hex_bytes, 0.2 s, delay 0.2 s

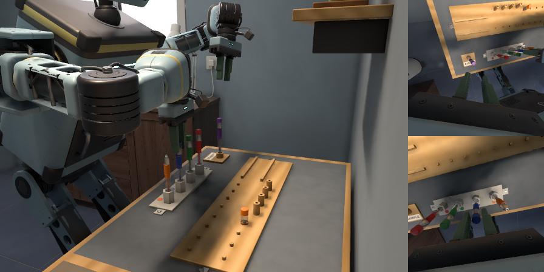R -75 281 820, 0 100 0, -40 0 -92, 26. L 63 132 1096, -10 97 -23, -72 -23 -66, 26. Base. Camera 414, -1 30 96, 100 2 0

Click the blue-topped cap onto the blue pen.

802802792800800800C43800800800800800800C28800800800
